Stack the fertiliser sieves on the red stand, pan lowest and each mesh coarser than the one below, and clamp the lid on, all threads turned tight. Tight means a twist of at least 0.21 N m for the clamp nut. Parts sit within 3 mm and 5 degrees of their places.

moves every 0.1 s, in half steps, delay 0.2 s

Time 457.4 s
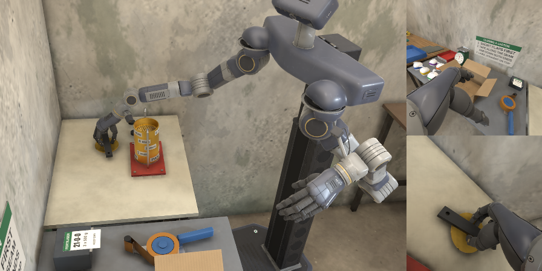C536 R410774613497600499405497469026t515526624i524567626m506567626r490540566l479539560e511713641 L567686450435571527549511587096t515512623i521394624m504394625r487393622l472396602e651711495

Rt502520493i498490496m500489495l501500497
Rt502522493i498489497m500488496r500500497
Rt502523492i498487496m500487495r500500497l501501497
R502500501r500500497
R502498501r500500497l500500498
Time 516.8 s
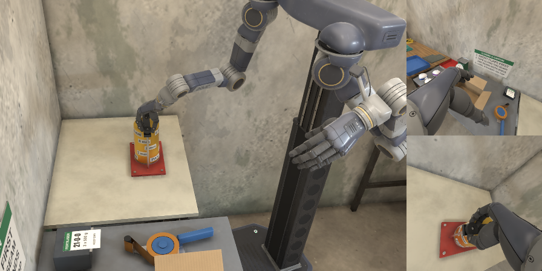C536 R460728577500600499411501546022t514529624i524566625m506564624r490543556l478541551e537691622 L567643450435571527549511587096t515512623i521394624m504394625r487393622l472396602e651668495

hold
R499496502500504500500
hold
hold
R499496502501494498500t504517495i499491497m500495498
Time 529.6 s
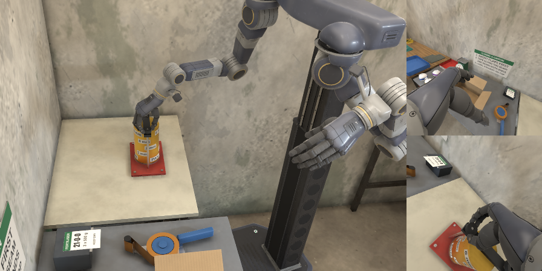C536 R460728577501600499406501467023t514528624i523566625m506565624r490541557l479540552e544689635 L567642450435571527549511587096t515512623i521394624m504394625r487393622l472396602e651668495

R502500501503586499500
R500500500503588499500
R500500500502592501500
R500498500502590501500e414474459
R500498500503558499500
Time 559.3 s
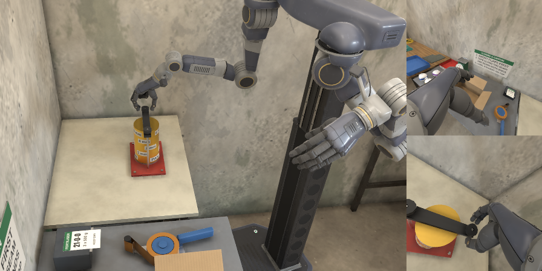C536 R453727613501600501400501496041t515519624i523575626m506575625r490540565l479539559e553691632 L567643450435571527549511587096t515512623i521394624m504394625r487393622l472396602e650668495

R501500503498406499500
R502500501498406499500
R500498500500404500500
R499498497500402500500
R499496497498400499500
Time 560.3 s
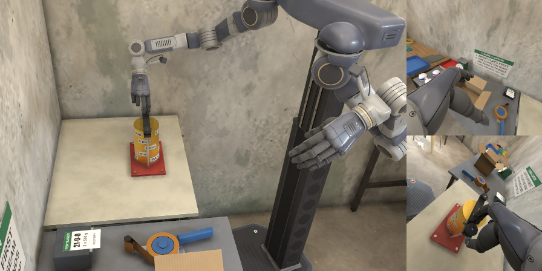C536 R453727613500600500531500405041t515519624i523575626m506575625r490540566l479539559e514663653 L567642450435571527549511587096t515512623i521394624m504394625r487393622l472396602e650668495

R502498501500472500500
hold
L505498503
hold
hold
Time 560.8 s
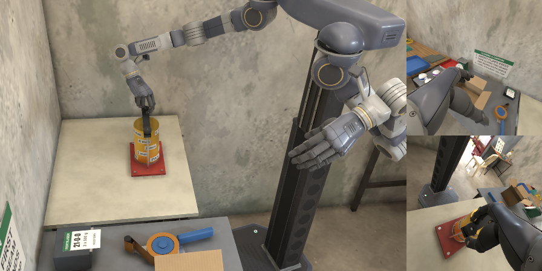C536 R453727613500600500573500432041t515519624i523575626m506575625r490540566l479539559e502657644 L567643450435571527549511587096t515512623i521394624m504394625r487393622l472396602e650668495

R501502498500504500500t500506500i500493499m500495500
R501502498500508500500t500512500i500487499m500489500
R502500501500510500500i500488500m500489500
R503498502500516500500t500501500i500499500m499500500
R503498502502548501500t501508497i499497498m500500498r500501498l500500499e539516535
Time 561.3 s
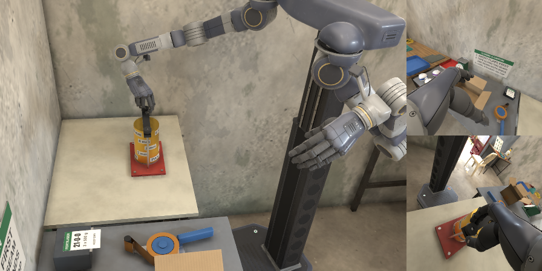C536 R453728613500600500571500430030t515524624i524568625m506570625r490540566l479539559e502657644 L567643450435571527549511587096t515512623i521394624m504394625r487393622l472396602e650668495

R501500503502584501500t502517494i499493497m500496497r500500497l501500497
R503500502499598502500t503521493i499491497m500492497r500500497
R504498500499600502500t504518494i498490497r500500497l501501497e599548538
R503498499500602500500t505519495i498488497m499492498r500500497
R503498499500600500500r500500497l500500498
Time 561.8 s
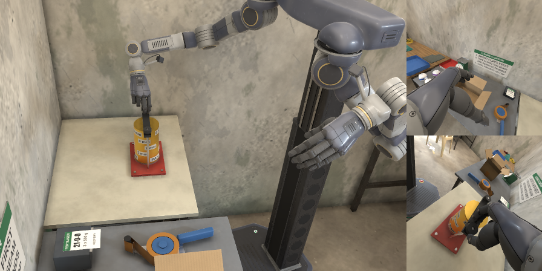C536 R453728613500600501523501403023t513529623i524567625m506566624r490540563l479539557e517665654 L567642450435571527549511587096t515512623i521394624m504394625r487393622l472396602e650668495

R503498499499598502500r500500497l500500498e594546491
R503500499500594500500t504517495m500494498l500500498
R503500499500590500500t504520494m500493498r500501497l500501498
R503500499500590500500l500501498
R501498498500590500500m500493497
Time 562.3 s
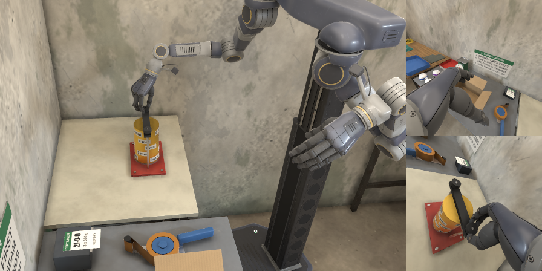C536 R453728614500600501434501425022t514529624i524567625m505565624r491540559l479540554e542677654 L567642450435571527549511587096t515512623i521394624m504394625r487393622l472396602e650668495

R501498498500590500500r499501499l500501499
R501500498500592500500
R501498498503590499500
R501498498503586499500m500494498r500502499e478512460
R503500499501582498500
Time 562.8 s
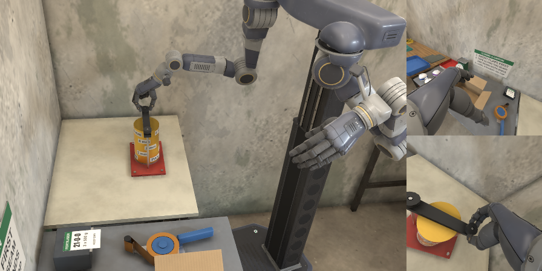C536 R453728614500600499400500502022t514528624i524566625m506564624r490541557l478542551e554691632 L567642450435571527549511587096t515512623i521394624m504394625r487393622l472396602e650668495

R503500499501582498500
R502500501501586498500e418484517
R500500500501594498500
R500498500503592499500
R500498500503558499500t506520493i498488496
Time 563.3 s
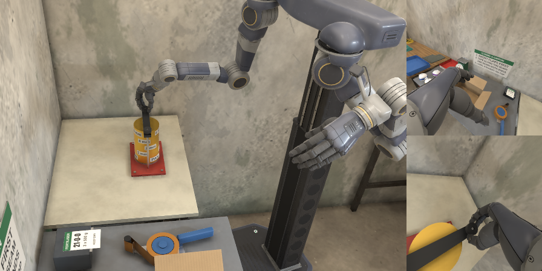C536 R454728613500600499433501574022t514528624i524566625m506564624r490543556l478542551e542691628 L567642450435571527549511587096t515512623i521394624m504394625r487393622l472396602e650668495

R500498500501520498500
hold
hold
R499498502501494498500t503510498i499494499m500497499
R499496502501488498500t499500500i500499500m500501500
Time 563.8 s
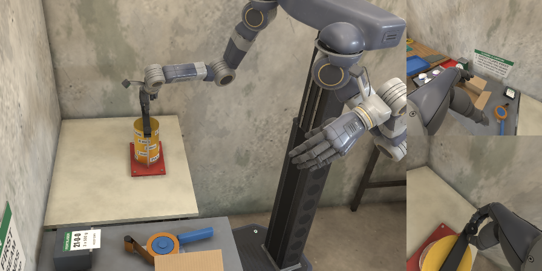C536 R454728613499600500472500596022t514528624i524566625m506564624r490543556l478542551e530688626 L567643450435571527549511587096t515512623i521394624m504394625r487393622l472396602e651668495

R500496500501484498500t499499500i500501500m500502500
R500496500501476498500t499498500i500503500m500503500
R502498501499446497500t500497500i500504500m500504500e548510514
R503500502498418499500t500493500i500506500m500507500r500499502l500499501
R503498502500410500500t501494500m501507501r500497503l500500503e587518498
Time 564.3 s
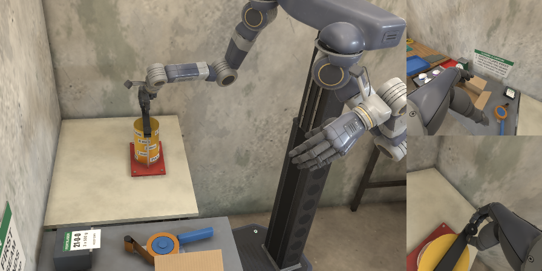C536 R453727613500600500460500592027t514526624i524568626m505567624r490543556l478542551e532688627 L567643450435571527549511587096t515512623i521394624m504394625r487393622l472396602e651668495

R502498501500414500500t501496500m501504501r500499505l500499504
R501500503500420500500r500499503e555508492
R501500503499420502500r500500502l501497504
R499500502499416502500r500501504l501498503e518490538
R499500502502412501500r500500504l501499503
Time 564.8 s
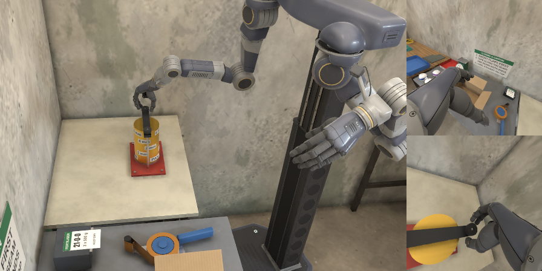C536 R454727613501600500406501535040t515519624i524574626m506574625r490541560l478541555e551692627 L567642450435571527549511587096t515512623i521394624m504394625r487393622l472396602e650668495

R502502504500410500500r500500503
R502502504498406499500l500500502
R501500506500406500500r500499501l500500501
R501500503500406500500r500499501
R500500500501402498500
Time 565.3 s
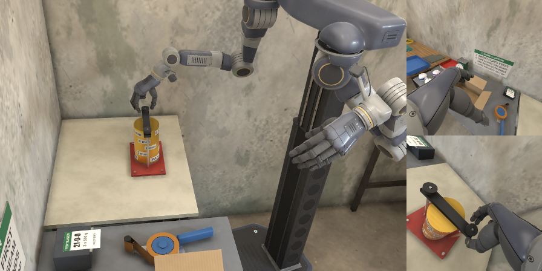C536 R453727613500600500412500453040t515519624i524574626m506574625r490541565l479539559e550684646 L567642450435571527549511587096t515512623i521394624m504394625r487393622l472396602e651668495

R498496499500400500500
R499496497498398499500
R501498498498398499500e395446490
R501498498497398501500
R501498498499398502500
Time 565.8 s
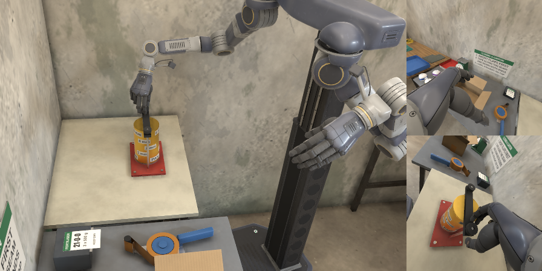C536 R453727613500600501486501401040t515519624i524574626m506574625r490540566l479539560e527669656 L567642450435571527549511587096t515512623i521394624m504394625r487393622l472396602e650668495

R501500498500398500500
R503500499500406500500e421456442
R503498499500442500500
hold
hold
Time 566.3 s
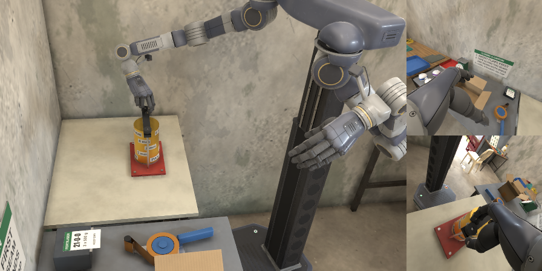C536 R453728613500600500573500432040t515519624i524574626m506574625r490540566l479539560e501656644 L567643450435571527549511587096t515512623i521394624m504394625r487393622l472396602e650668495

hold
hold
hold
Rt500508500i500491500m500491500
Rt500512500i500487500m500488500
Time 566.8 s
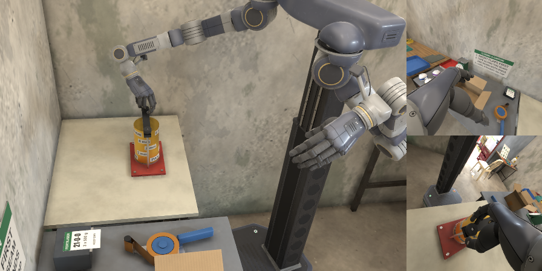C536 R453727613500600500579500438040t515519624i524574626m506574625r490540566l479539560e500655643 L567642450435571527549511587096t515512623i521394624m504394625r487393622l472396602e650668495

Rt500511500i500488500m500488500
Rt500500501i500498500m500494500
Rt501506498i499495498m500497498
Rt502518495i498491497m499493496r500500498l500501498
Rt503528490i498486495m499489494r500500497l501500497
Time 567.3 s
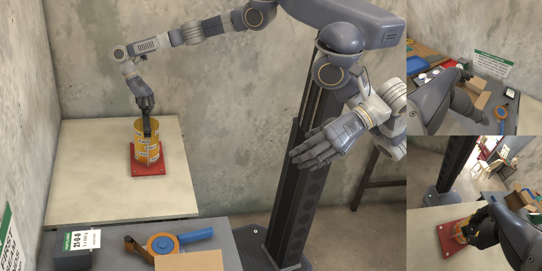C536 R453727613500600500579500438025t515525625i524565626m507564627r490540566l479539560e500655643 L567642450435571527549511587096t515512623i521394624m504394625r487393622l472396602e650668495

Rt504529490i498485495m499487494l501500497
R502500501500516500500t504529490i497483495m500486494r500500497l501501497
R502500501500548500500r500500497l501500498
R503500502501568503500l500500498
R502500504501574503500r500500497l500500498
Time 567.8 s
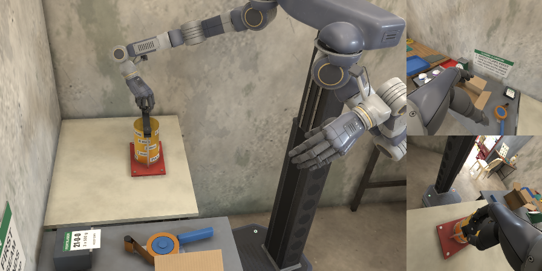C536 R453728613500600500575500434022t514527624i524565626m506564625r490540562l479539556e500656644 L567643450435571527549511587096t515512623i521394624m504394625r487393622l472396602e650668495

R502500504500576500500e567532540
R501500503500576500500t506529489r500501497l500501498
R501500503500574500500
R503500502499574502500e576536518
R503500502500574500500t504528490i498483494r499501499l500501499
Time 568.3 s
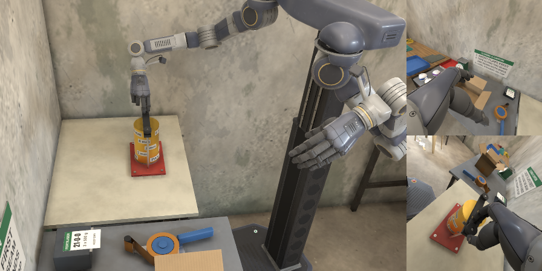C536 R453728613500600501516501401022t514527624i524564626m507564625r491540558l479540553e518665655 L567642450435571527549511587096t515512623i521394624m504394625r487393622l472396602e650668495

R503500502500574500500
R504502500500572500500
R504502500500568500500r500502499l500501499e561530487
R504500500500564500500
R504500500501562498500
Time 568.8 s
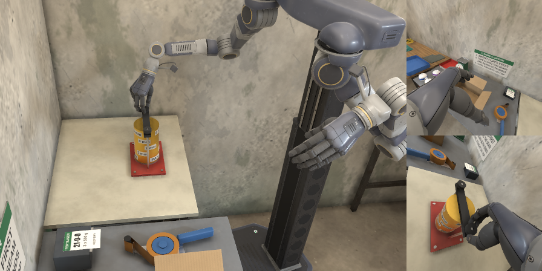C536 R453728613500600500447500415022t514527624i525564626m507564625r490541557l478541552e538675656 L567642450435571527549511587096t515512623i521394624m504394625r487393622l472396602e651668495

R504502500501562498500t506528489
R504500500502564501500
R504500498502566501500
R504500498501568498500
R504500498499568497500
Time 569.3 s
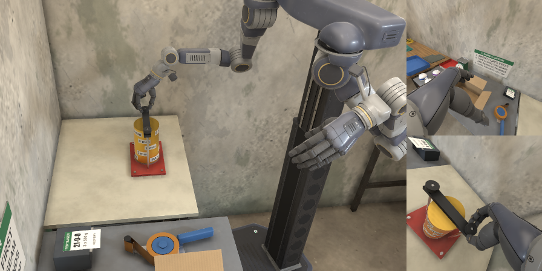C536 R453728614500600500408500461022t515527624i525564626m507564625r490543556l478542551e551684646 L567642450435571527549511587096t515512623i521394624m504394625r487393622l472396602e650668495

R504500498500568500500
R504500498501566498500e490514456
R504500498501564498500
R502500497501562498500
R502500497500562500500
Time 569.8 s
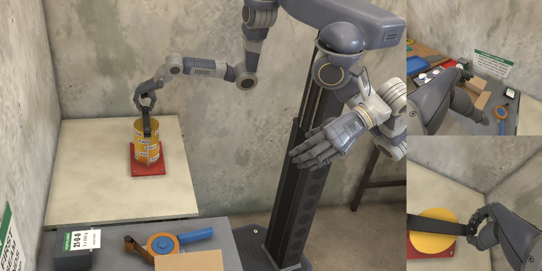C536 R453728614500600500403500525022t515527624i525564626m507563625r490543556l478542551e553692628 L567643450435571527549511587096t515512623i521394624m504394625r487393622l472396602e650668495

R502500497501564498500t506529490i496484494m498487495e441488514
R501500498501568498500
R501500498501572498500
R501500498499574497500
R499500497498556499500
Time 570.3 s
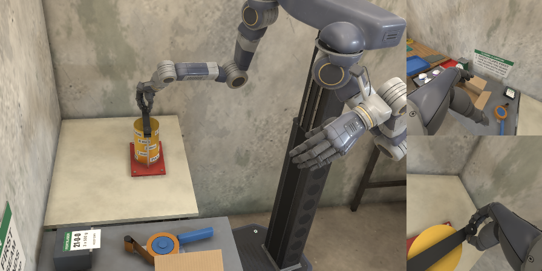C536 R454728614500600500436500577022t515526624i524564626m506562625r490543556l478542551e541690628 L567642450435571527549511587096t515512623i521394624m504394625r487393622l472396602e650668495

R499500497500526500500m500490495
Re483494504
R501500498499500497500
hold
hold
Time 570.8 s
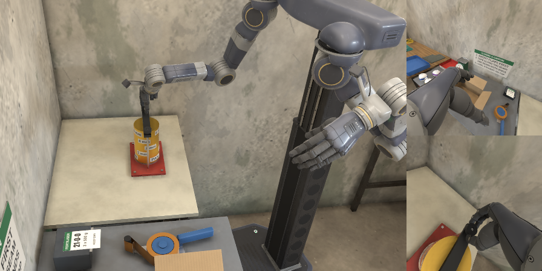C536 R454728613499600500472500596022t515526624i523564626m505562625r490543556l478542551e529687626 L567643450435571527549511587096t515512623i521394624m504394625r487393622l472396602e650668495

R501498498500494500500t502515496i499491498m500494498
R500498500500488500500t500499500i500499500m500499500
R498498499500484500500t500498500i500501500m500501500
R499498497500476500500t500498500i500503500m500503500
R502498501499446497500t500497500i500504500m500504500
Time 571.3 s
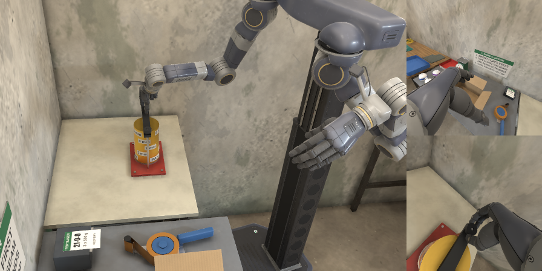C536 R454728613500600500468500595024t516525624i524565626m505563625r490543556l478542551e530688627 L567642450435571527549511587096t515512623i521394624m504394625r487393622l472396602e651668495

R502498501499418497500t500494500i500508500m500509500r500499502l500499501e580518508
R502500501500410500500t499495500i500507499m501510499r500497504l501498505
R502498501499412502500i500504499m501506500r500499505l500499503e576514489
R502498501499416502500m501502500r500499503l501498505
R501498503499418502500r500500502l500500503e535498515
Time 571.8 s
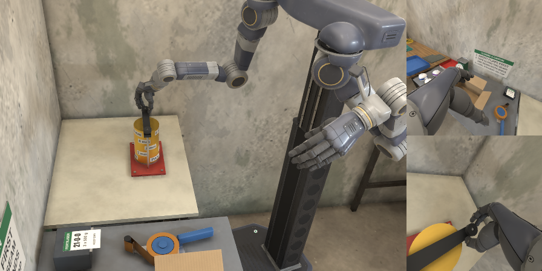C536 R453728613501600500422501562038t516520624i524573626m505572625r490542558l478541552e545691628 L567643450435571527549511587096t515512623i521394624m504394625r487393622l472396602e650668495

R499500502500414500500r500500502
R501500503502410501500t500501500r500500502l500500502
R502502504500410500500r500500502e479454600
R501502506498410499500r500500502
R501500503498412499500r500500502l501500501
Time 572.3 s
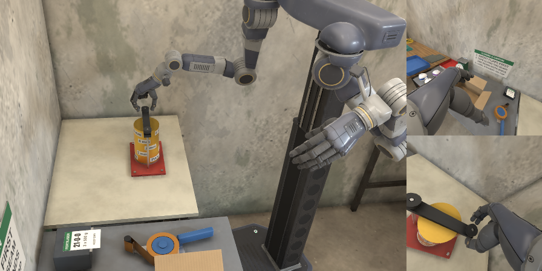C536 R453727613500600501401500484041t515519624i524574625m506574625r490541562l478540557e553689636 L567643450435571527549511587096t515512623i521394624m504394625r487393622l472396602e650668495

R501500503500412500500r500500502
R500498500500410500500
R498498499500406500500r500499501l500499501
R499498497500402500500
R501498498498400499500
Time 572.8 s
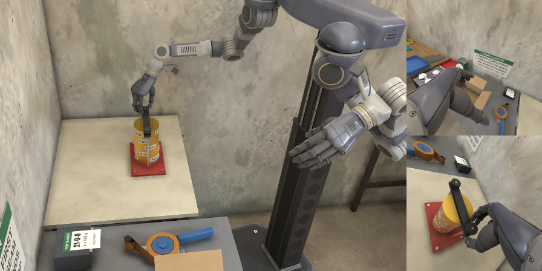C536 R453728614500600501447501415040t515519624i524574625m506574625r490541565l479540559e538674657 L567642450435571527549511587096t515512623i521394624m504394625r487393622l472396602e650668495

R501500498498400499500
R501500498499406502500e406452466
R501498498499442502500
hold
R506498502500498500500
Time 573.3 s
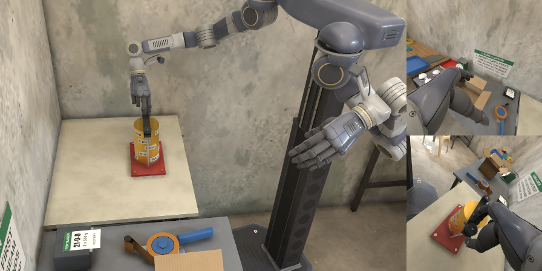C536 R453728613500600500537500407040t515519624i524574625m506574625r490540566l479539560e512661652 L567642450435571527549511587096t515512623i521394624m504394625r487393622l472396602e650668495

R505498503
Rt500504500i500496500m500496500
Rt500512500i500489500m500488500
Ri500489500m500488500
Rt500502500i500497500m500498500
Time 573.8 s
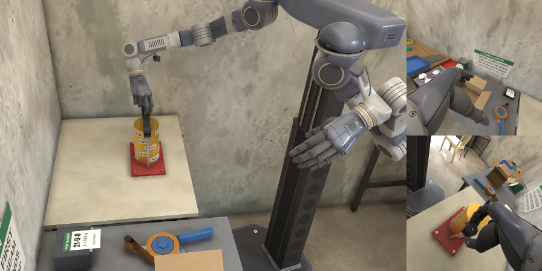C536 R453727613500600500545500411039t515520624i524573625m506574625r490540566l479539560e509660651 L567642450435571527549511587096t515512623i521394624m504394625r487393622l472396602e650668495

Rt500507498i499498499m500499498r500500499l500500499
R502500501t501519494i498493497m500494496r500500497l501500497
Rt502527490i498488496m499488495
Rr500500497l501501497
R503498499500504500500t503526491i499486496m500488496r500500497l501501497
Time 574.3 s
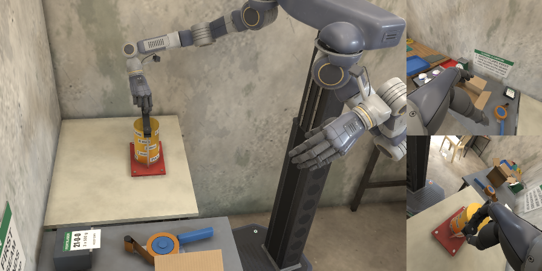C536 R453728613500600500545500411024t515528624i523567625m506566624r490540565l479539559e509660651 L567642450435571527549511587096t515512623i521394624m504394625r487393622l472396602e650668495

R503498499500530500500r500500497
R504500500500558500500r500500497l500500498
R503500502500570500500r500500497l500500498
R503500502500572500500e573532523
R503500502502572501500t505526490r500501498l500501498
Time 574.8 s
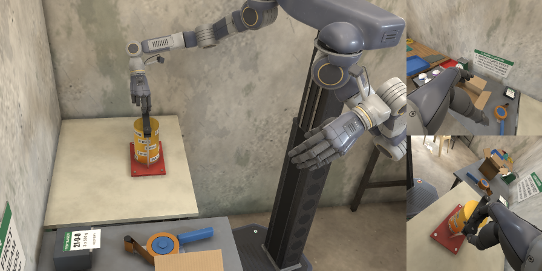C536 R453728613500600500523500403022t514529624i524566625m507565625r490540560l479540555e516663654 L567642450435571527549511587096t515512623i521394624m504394625r487393622l472396602e650668495

R502500501502572501500
R502500501500570500500
R503500499500568500500t506526490m499488495r499501499l500501499e561528494
R503500499500564500500
R502500501500562500500
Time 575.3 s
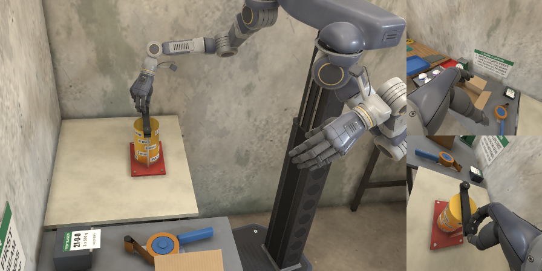C536 R453728614500600501456501410022t514529624i525566625m507565625r491541557l479541552e536673657 L567642450435571527549511587096t515512623i521394624m504394625r487393622l472396602e650668495

R502500501500560500500r500502499
R503500499500560500500
R503500499500562500500
R501500498500562500500
R501500498500564500500
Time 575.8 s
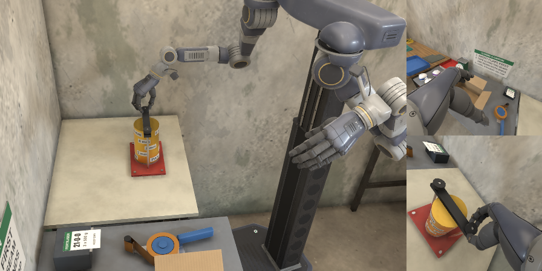C536 R453728614500600500413500451022t515529624i525566625m506564624r490543556l478541551e549682650 L567642450435571527549511587096t515512623i521394624m504394625r487393622l472396602e650668495

R502500501501566498500e511532431
R502500501501566498500
R500500500500566500500
R500500500500564500500
R502500501501560498500e468500494
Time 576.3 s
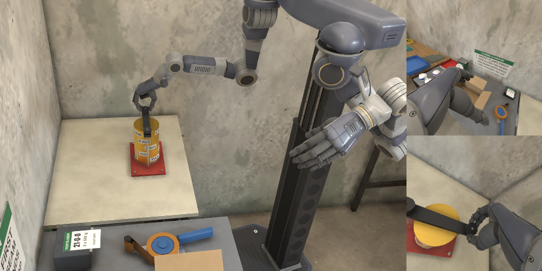C536 R454728614500600500401500510022t515528624i525566625m506564624r490543556l478541551e554691631 L567642450435571527549511587096t515512623i521394624m504394625r487393622l472396602e651668495

R502500501501560498500
R500500500501562498500t507527490i497486496m499489496
R502500501500564500500
R502500501500568500500e429482507
R499500502501572498500
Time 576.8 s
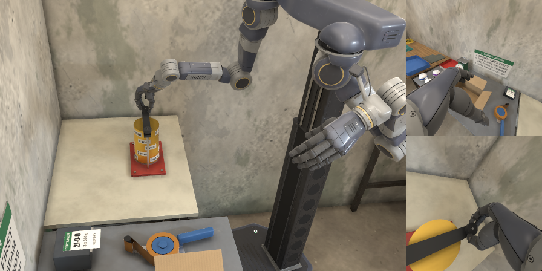C536 R454728613500600500423500564022t514528624i524566625m506564624r490543556l478541551e546691627 L567642450435571527549511587096t515512623i521394624m504394625r487393622l472396602e651668495

R499500502501566498500
R500500500498542499500
hold
R501500503
hold
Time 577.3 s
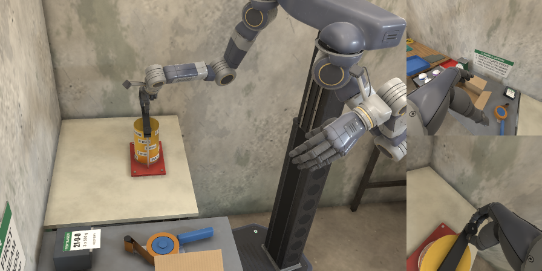C536 R454728613499600500470500596022t515528624i524566625m505564625r490543556l478541551e530687626 L567643450435571527549511587096t515512623i521394624m504394625r487393622l472396602e650668495

Rt505521494i498489497m500493497
R501498503501494498500t502507498i499496499m500497499
R501498503500488500500t500499500i500501500m500501500
R501498503500486500500t500498500i500502500m500502500
R502498501500478500500t500498500i500504500m500504500
